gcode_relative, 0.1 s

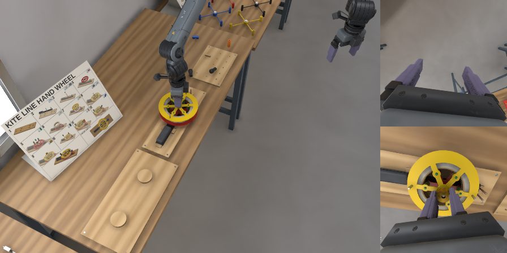R 291 -649 896, 0 0 -100, -91 42 1, 29. L 462 -18 1118, 0 0 -100, 0 100 0, 94. Base. Camera 1260 -938 2097, -55 20 -81, 34 94 0

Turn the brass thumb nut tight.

T1 G91 G1 X0.0 Y0.0 Z0.0 A0.0 B0.0 C-12.3 S0.0
